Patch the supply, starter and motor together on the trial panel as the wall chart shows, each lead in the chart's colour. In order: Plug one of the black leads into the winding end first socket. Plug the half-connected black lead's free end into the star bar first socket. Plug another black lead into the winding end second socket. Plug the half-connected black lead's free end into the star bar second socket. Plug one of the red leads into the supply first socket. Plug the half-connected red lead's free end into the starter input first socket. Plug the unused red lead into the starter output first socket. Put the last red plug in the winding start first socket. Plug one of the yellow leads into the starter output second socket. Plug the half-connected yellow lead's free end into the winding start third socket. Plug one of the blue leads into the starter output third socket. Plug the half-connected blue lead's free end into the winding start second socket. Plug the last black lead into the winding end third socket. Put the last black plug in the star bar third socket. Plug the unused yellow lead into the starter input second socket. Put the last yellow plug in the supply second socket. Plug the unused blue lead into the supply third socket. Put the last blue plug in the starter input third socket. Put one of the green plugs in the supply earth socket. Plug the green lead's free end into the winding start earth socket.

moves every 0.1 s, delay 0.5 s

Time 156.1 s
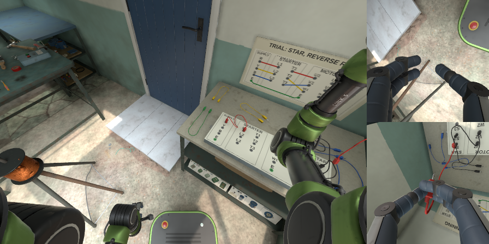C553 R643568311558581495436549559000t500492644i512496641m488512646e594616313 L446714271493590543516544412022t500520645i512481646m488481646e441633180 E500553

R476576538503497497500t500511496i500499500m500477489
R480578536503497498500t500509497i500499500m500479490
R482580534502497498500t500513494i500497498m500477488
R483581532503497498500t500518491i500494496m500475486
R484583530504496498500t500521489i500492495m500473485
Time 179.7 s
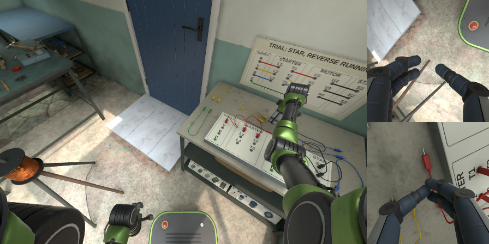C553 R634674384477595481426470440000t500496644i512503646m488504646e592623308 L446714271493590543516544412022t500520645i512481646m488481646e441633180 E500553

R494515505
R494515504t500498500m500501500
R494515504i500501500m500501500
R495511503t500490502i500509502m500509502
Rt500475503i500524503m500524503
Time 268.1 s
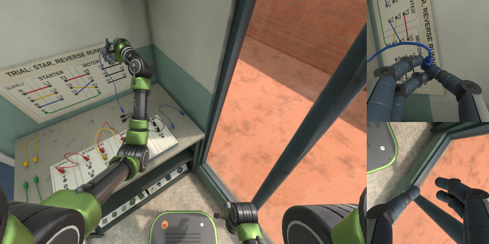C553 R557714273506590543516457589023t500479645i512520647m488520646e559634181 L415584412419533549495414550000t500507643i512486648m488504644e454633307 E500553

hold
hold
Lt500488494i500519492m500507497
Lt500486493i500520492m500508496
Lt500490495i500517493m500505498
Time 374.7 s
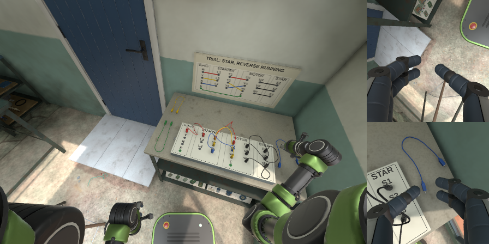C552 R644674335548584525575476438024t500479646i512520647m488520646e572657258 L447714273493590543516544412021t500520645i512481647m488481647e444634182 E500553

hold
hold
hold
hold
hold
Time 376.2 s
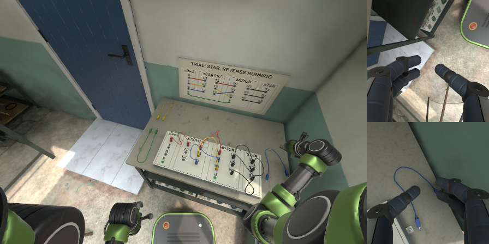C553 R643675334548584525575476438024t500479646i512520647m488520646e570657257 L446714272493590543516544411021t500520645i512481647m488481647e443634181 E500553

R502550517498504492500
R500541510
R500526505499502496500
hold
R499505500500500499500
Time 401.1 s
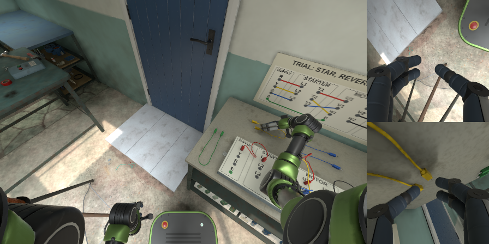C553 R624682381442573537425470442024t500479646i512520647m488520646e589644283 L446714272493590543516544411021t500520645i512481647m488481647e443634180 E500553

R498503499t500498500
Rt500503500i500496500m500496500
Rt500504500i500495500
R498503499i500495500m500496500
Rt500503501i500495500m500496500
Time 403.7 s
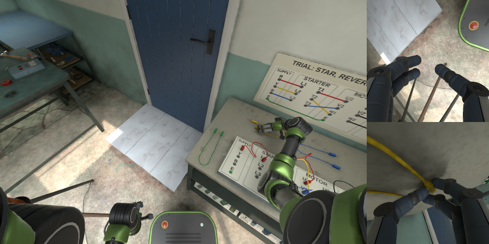C553 R621689383443573537424471442000t500493642i512513646m488497641e587644283 L446714272493590543516544411021t500520645i512481647m488481647e443634180 E500553

R496479490500499496500
R492461484500497492500t500522488i500471484
R489446479500495488500t500517491i500474486m500491495
R485436470499494484500t500512495i500478490m500495498
R482432461497493481500t500514494i500477489m500494497
R481436449492493477500t500517491i500475487m500492495
R482442441487493473500t500521488i500473485m500489493
R484445445483495467500t500523486i500471484m500487492
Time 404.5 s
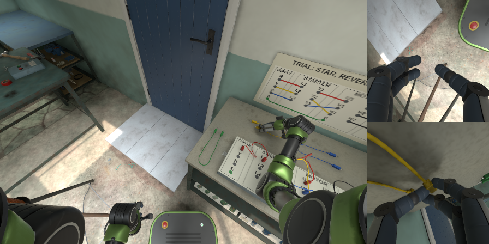C553 R620683380446576536424474441000t500493642i512513646m488497641e585646281 L446714272493590543516544411021t500520645i512481647m488481647e443634180 E500553

R485446454482496462500
R476453464485497457500i500470483
R464464468488496455500t500522487
R453486461491493455500
R448506451492490457500
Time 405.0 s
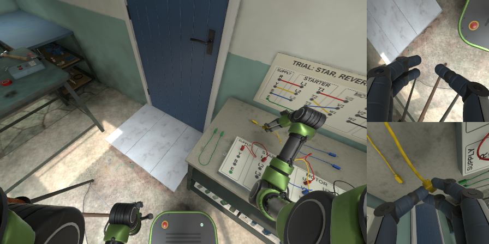C553 R615659363468591526424492435000t500493642i512513646m488497641e578650276 L446714272493590543516544411021t500520645i512481647m488481647e443634180 E500553

R452523439492485460500
R461533432492481462500
R471537427491477465500
R480539426490474467500
R490539434489474471500
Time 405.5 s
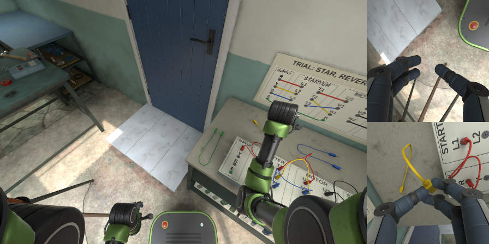C553 R605646348521597510432522430000t500493642i512513646m488496641e566654272 L446714272493590543516544411021t500520645i512481647m488481647e443634180 E500553

R498538449489477476500
R505533473492485483500
R508526495495493490500t500517492i500473485m500491495
R507517505t500511496i500477488m500496498
Rt500505499i500481491m500500501
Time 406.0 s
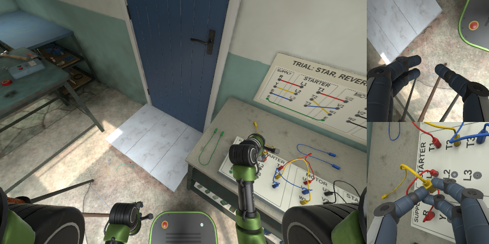C553 R592659323562578512468538413000t500493642i512513646m488496641e558657228 L446714272493590543516544411021t500520645i512481647m488481647e443634181 E500553

Ri500482491
R501501501t500507497i500483492
hold
Rt500510496m500498498
hold
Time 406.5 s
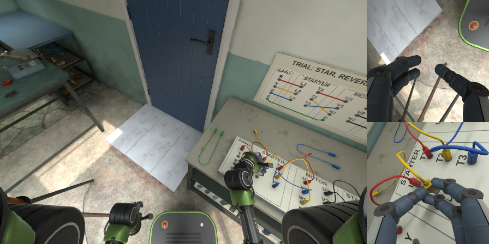C553 R594669315573566516490535407000t500492643i512513646m488497642e562650205 L446714272493590543516544411021t500520645i512481647m488481647e443634181 E500553

hold
hold
hold
R501505501499500501500
R502509502499501502500
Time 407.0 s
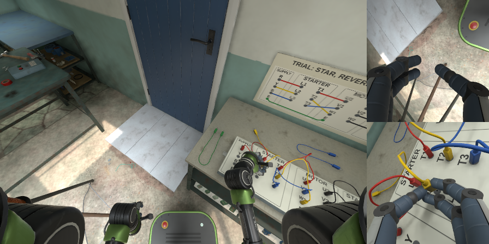C553 R595670316574566516490535407000t500490644i512512646m488497642e561650205 L446714272493590543516544411021t500520645i512481647m488481647e443634181 E500553

R502511502
R501510501
R500508501500500501500
R500508500
R500508500
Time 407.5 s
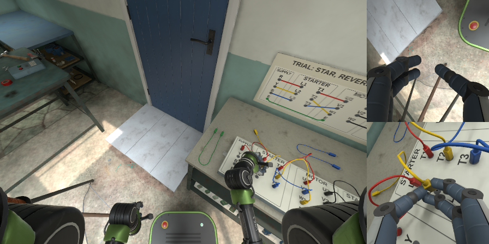C553 R595670316573566516489534407000t500490644i512512646m488497642e561650206 L446714272493590543516544411021t500520645i512481647m488481647e443634181 E500553

R500508500
R501508500
R501510500t500511496i500482492m500497499
R503512500t500514493i500479490m500495497
R504512501t500518492i500477489m500492496
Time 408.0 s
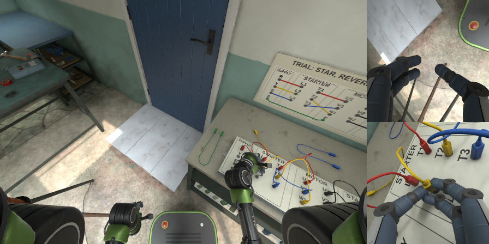C553 R595674316572567515488534407000t500490644i512512646m488497642e560650206 L446714272493590543516544411021t500520645i512481647m488481647e443634181 E500553

R504512501t500521489i500475487m500490494
R503513501t500523487i500473485m500489493
R503513500t500526485i500471484m500487492
R502511500m500488492
Rt500525486
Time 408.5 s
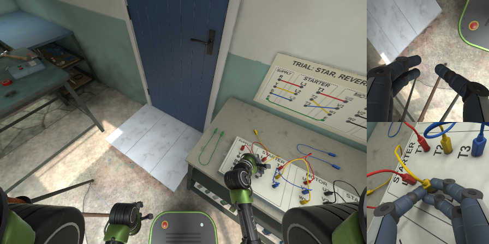C553 R596676316573567515489534407000t500490644i512511645m488497642e560650206 L446714272493590543516544412021t500520645i512481647m488481647e443634181 E500553

Rt500528482i500474488
hold
hold
R501506500t500515493i500486495m500494497
R499503499t500499500i500499500m500500501
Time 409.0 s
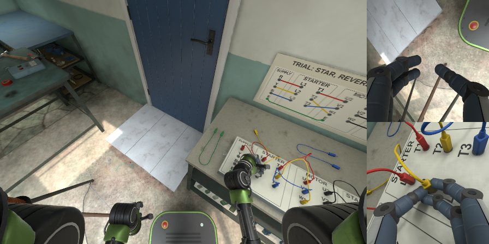C552 R596678317573567516489534407000t500491643i512511645m488494641e560650206 L447714272493590543516544412021t500520645i512481647m488481647e444634181 E500553

R498503500t500498500i500501500m500502500
R499503500t500498500i500502500m500503500
Rt500497500i500503500m500504500
Rt500494501i500507500m500513503
R499497500t500493501i500508500m500518504
R500496500t500494501i500506500m500517504
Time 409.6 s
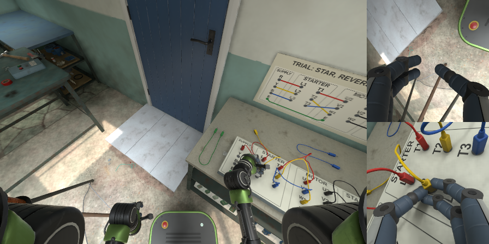C552 R596678317573567515488534407000t500490643i512512646m488495641e560650206 L447714272493590543516544412021t500520645i512481647m488481647e444634181 E500553

R499494500t500496501i500500501m500516504
R498492500m500515504
R494488499m500514504
R491483497501500501500t500498501i500499500m500512503
R487476493507502506500m500502500
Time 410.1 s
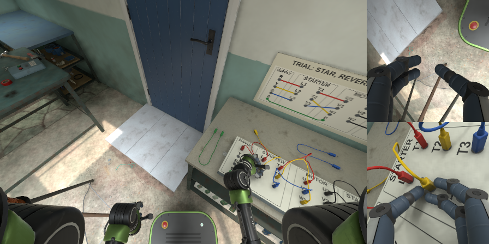C553 R595678316572567515488534407010t500484644i512519646m488504643e560650206 L446714272493590543516544411021t500520645i512481647m488481647e443634181 E500553

R486472490513506513500t500499500i500501500m500497499
R490471504517516518500m500495499
R496472523517527522500
R504474544513535524500
R512475557509539526500
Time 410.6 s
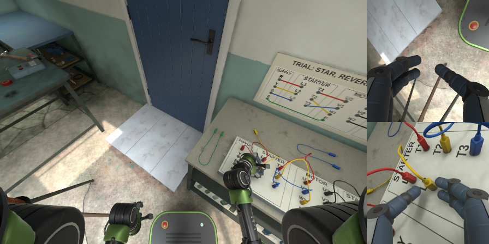C553 R594675316572568515488534407024t500480645i512519647m488524648e561650206 L446714272493590543516544411021t500520645i512481647m488481647e443634181 E500553

R521471563506540528500
R531466564505539529500
R542458559505538529500
R551454553506536529500
R556455544509535530500
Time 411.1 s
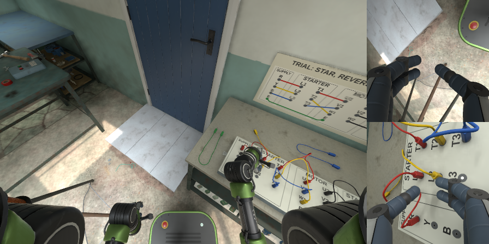C552 R591665320559579515460545420024t500479645i512520647m488521647e560654216 L446714272493590543516544412021t500520645i512481647m488481647e443634181 E500553

R554462537513534529500
R530485534518532526500
R504507534523529522500
R495513536529529518500
R502506537532530514500
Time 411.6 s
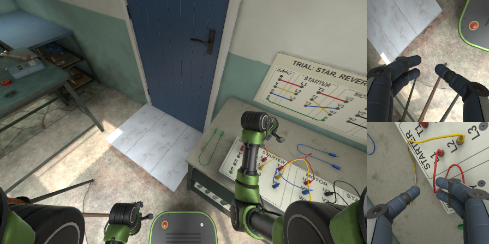C553 R601653342528596498413524457024t500479645i512520647m488520647e560656267 L446714272493590543516544411021t500520645i512481647m488481647e443634180 E500553

R513495533531529512500
R519491526528526510500
R515492517523521508500
R508496510518516506500
R502498504512510503500
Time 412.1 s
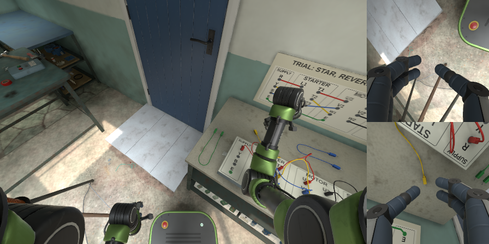C553 R611648357496599516400496499024t500479645i512520647m488520647e572647286 L446714272493590543516544411021t500520645i512481647m488481647e443634180 E500553

R499500501507506502500
R499499500
hold
hold
hold
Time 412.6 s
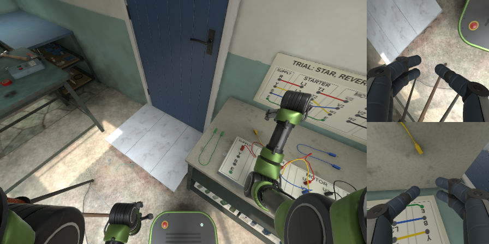C553 R616646368495586551406478527024t500479645i512520647m488520647e574648283 L446714272493590543516544411021t500520645i512481647m488481647e443634180 E500553

hold
R499495499e500496500 L500496500e500496500
R499488499e500489500 L500489500e500489500
R500479499e500480500 L500479500e500480500
R500470499e500473501 L499471499e500473499
R500465499e501469503 L499465499e500469499
R500464499e501468503 L499464499e500469499
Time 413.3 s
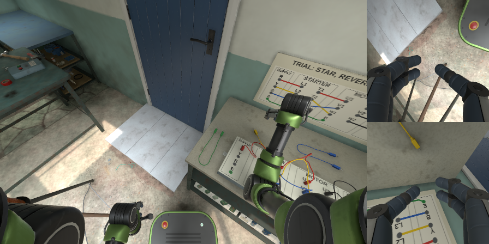C553 R616646368496583556408475530024t500479645i512520647m488520647e574649281 L446714272493590543516544411021t500520645i512481647m488481647e443634180 E500553

R499466499e500469502 L500467499e500470499
R499468499e500470501 L500469499e500470500
R499469499e500470500 L500470499e500470500
R500469499e500470500 L500470499e500470500
R500470499e500470500 L499471499e500470500
